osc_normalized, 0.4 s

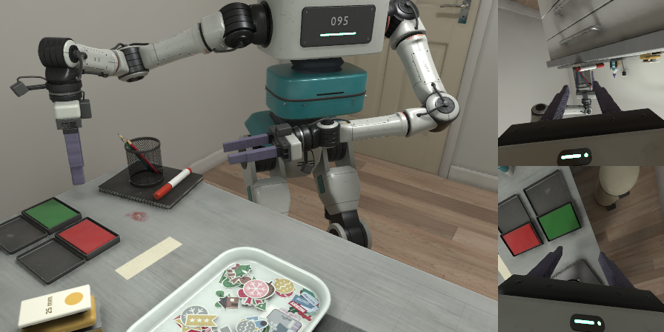R 219 -664 67, 7 -4 -100, -99 -9 -6, 90. L 222 -307 63, -6 -99 -10, 100 -6 0, 60. Camera 1111 -527 501, -85 26 -46, 29 96 0

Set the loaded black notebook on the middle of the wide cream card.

[0.000, 0.000, 0.000, 0.000, 0.000, 0.000, -0.41, 0.005, 0.006, 0.002, 0.000, 0.000, 0.000, 0.06]
